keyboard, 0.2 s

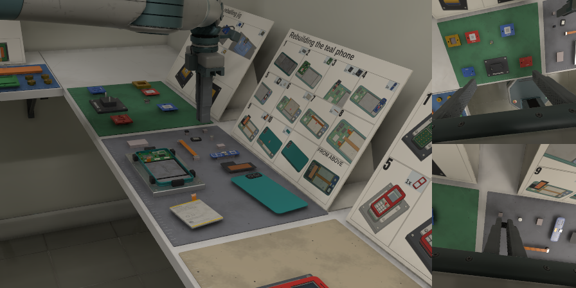R -13 443 1267, 1 100 0, 42 0 -91, 12. L -250 242 1430, 0 100 0, 39 0 -92, 128. Base. Camera 1314, 2 38 93, 100 -4 0

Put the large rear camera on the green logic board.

R> a20 r2 s39 x2
